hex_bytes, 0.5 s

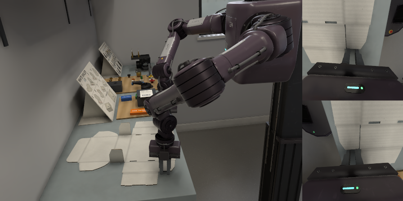R 25 602 1136, -6 100 2, -100 -6 0, 14. L 2 602 761, -6 100 -1, 99 6 -12, 14. Base. Camera 1476, -3 38 92, 100 8 0

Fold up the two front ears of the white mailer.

8017E97DF72881A9BBDF480281E7DF8F981C652DE7800800800
